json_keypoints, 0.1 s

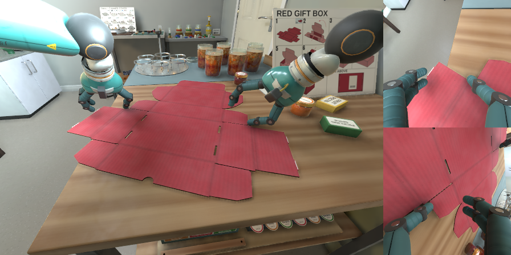R 548 -176 36, 41 45 -79, 53 59 61, 56, tips 0 -35 145, 12 38 146, -12 38 146. L 632 219 26, 48 30 -82, 26 -95 -19, 76, tips 0 47 146, 12 -46 147, -12 -46 147. Base. Head -4 37. Camera 194 -6 256, 80 -6 -60, -7 -100 0
{"right": {"points": [498.1, -229.4, 131.4, 527.6, -198.4, 13.1, 567.8, -153.3, 59.2], "thumb": [0.0, -35.3, 144.9], "index": [11.5, 37.7, 146.4], "middle": [-11.5, 37.7, 146.4]}, "left": {"points": [574.4, 183.5, 124.5, 644.6, 173.6, 16.4, 620.1, 264.5, 34.7], "thumb": [0.0, 47.0, 145.5], "index": [11.5, -46.0, 147.0], "middle": [-11.5, -46.0, 147.0]}, "base": [0.0, 0.0, 0.000], "head": [-0.070, 0.646]}

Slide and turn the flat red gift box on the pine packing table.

{"right": {"points": [491.8, -231.6, 128.7, 514.3, -202.6, 6.3, 555.3, -145.6, 58.8], "thumb": [0.0, -46.1, 145.8], "index": [11.5, 37.8, 146.4], "middle": [-11.5, 37.8, 146.4]}, "left": {"points": [548.4, 179.7, 125.3, 606.9, 180.7, 9.7, 564.2, 266.3, 30.3], "thumb": [0.0, 48.3, 145.8], "index": [11.5, -46.3, 147.0], "middle": [-11.5, -46.3, 147.0]}}
